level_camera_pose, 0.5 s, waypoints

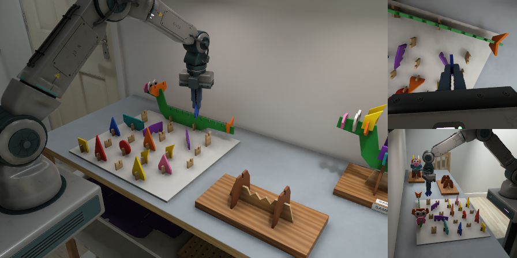R 1 497 1091, -1 100 -1, 96 1 -29, 5. Base. Camera 653, -1 48 88, 100 2 0
R500624523499600499596501471005 B500500500

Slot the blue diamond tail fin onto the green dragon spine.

R521628525500600500581500441000
